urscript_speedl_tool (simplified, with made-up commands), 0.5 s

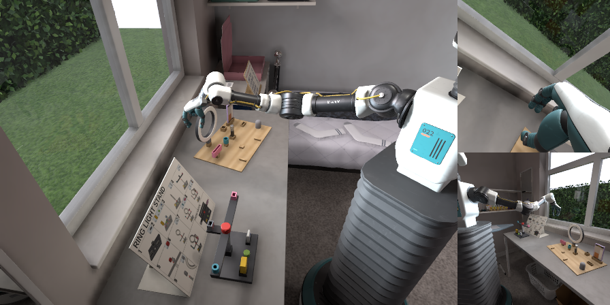R -176 686 1055, 0 100 1, -96 0 26, 41, tips 15 19 125, 24 74 125, 6 75 126, -10 40 66, -21 39 60. Base. Camera 1002, -3 63 78, 100 4 0

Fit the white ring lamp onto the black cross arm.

speedl(in_tool([-0.005, 0.012, 0.008, 0.01, 0.00, 0.00]), a=5)
rq_move(148)
set_thumb([0.000, 0.000, 0.000])
set_index([0.000, 0.000, 0.000])
set_middle([0.000, 0.000, 0.000])
set_ring([0.000, 0.000, 0.000])
set_little([0.000, 0.000, 0.000])
set_base([0.013, -0.174, -0.337])
